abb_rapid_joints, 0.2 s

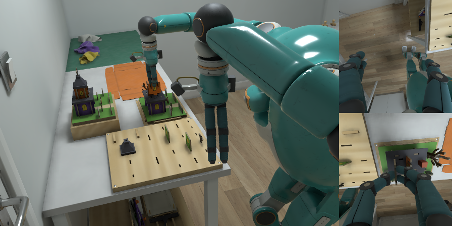R joints 91 77 -56 100 -86 99 -58, 505 -308 145, 0 -4 -100, 22 -97 4, 0, tips 0 -8 145, 12 8 147, -12 9 146. L joints 91 101 -34 127 -58 107 -32, 329 308 272, 0 0 -100, 0 -100 0, 126, tips 0 75 145, 12 -74 147, -12 -74 147. Torso joints 427. Base. Camera 392 857 631, 4 -88 -48, -100 -1 -7
T_ROB_R: MoveAbsJ [90.8,76.9,-56.0,99.8,-86.3,99.2,-58.2], vmax, fine, tool0;
T_ROB_R: g_MoveTo 0.0;
T_ROB_R: Set_thumb [0.0,-8.3,145.3];
T_ROB_R: Set_index [11.5,8.3,146.5];
T_ROB_R: Set_middle [-11.5,8.6,146.4];
T_ROB_L: MoveAbsJ [91.3,100.7,-34.3,126.6,-57.5,106.9,-31.7], vmax, fine, tool0;
T_ROB_L: g_MoveTo 126.1;
T_ROB_L: Set_thumb [0.0,75.1,145.4];
T_ROB_L: Set_index [11.5,-74.0,146.6];
T_ROB_L: Set_middle [-11.5,-74.0,146.6];
Set_torso [426.7];
Set_base [0.0,0.0,0.0];

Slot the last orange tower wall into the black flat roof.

T_ROB_R: MoveAbsJ [90.0,77.2,-56.1,99.7,-86.8,98.4,-59.3], vmax, fine, tool0;
T_ROB_R: g_MoveTo 0.2;
T_ROB_R: Set_thumb [0.0,0.2,141.5];
T_ROB_R: Set_index [11.5,1.9,144.2];
T_ROB_R: Set_middle [-11.5,2.2,144.0];
Set_base [-0.1,-0.3,0.0];
